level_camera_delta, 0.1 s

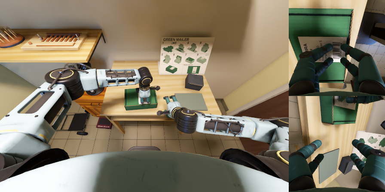R 142 514 261, -7 73 68, -11 -69 72, 65, tips 19 -40 131, 19 40 131, -19 40 131, -19 -40 131. L 0 564 328, 0 100 0, 9 0 -100, 16, tips 18 15 131, 19 -16 131, -19 -16 131, -19 16 131. Base. Head 0 58. Camera 1524, 0 85 53, 100 0 0

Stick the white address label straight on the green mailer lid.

R549496544490493494501t500500500i500500500m500500500r500500500 L500512493499500500499t500500500i500500500m500500500r500500500 B500500500
